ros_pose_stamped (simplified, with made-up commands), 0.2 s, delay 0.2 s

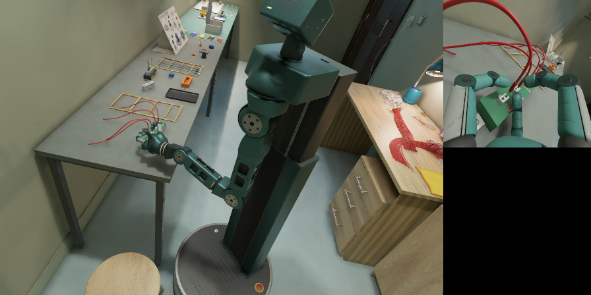R 206 -479 880, -16 -98 -12, -99 16 4, 26, tips 0 -22 137, 18 11 136, -19 11 136. Base. Camera 619 427 1620, -54 -56 -62, -79 58 16
pose: {position: {x: 0.2065, y: -0.4792, z: 0.8800}, orientation: {x: 0.496, y: -0.562, z: 0.419, w: 0.512}}
gripper: {position: 0.0261}
thumb: {thumb_x: 0.0000, thumb_y: -0.0215, thumb_z: 0.1367}
index: {index_x: 0.0184, index_y: 0.0106, index_z: 0.1364}
middle: {middle_x: -0.0185, middle_y: 0.0107, middle_z: 0.1362}
base: {forward: 0.0000, left: 0.0000, turn_left: 0.000}

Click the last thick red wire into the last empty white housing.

pose: {position: {x: 0.2081, y: -0.4814, z: 0.8818}, orientation: {x: 0.563, y: -0.627, z: 0.335, w: 0.422}}
gripper: {position: 0.0265}
thumb: {thumb_x: 0.0000, thumb_y: -0.0207, thumb_z: 0.1363}
index: {index_x: 0.0188, index_y: 0.0111, index_z: 0.1364}
middle: {middle_x: -0.0186, middle_y: 0.0104, middle_z: 0.1364}
base: {forward: -0.0002, left: 0.0000, turn_left: 0.000}
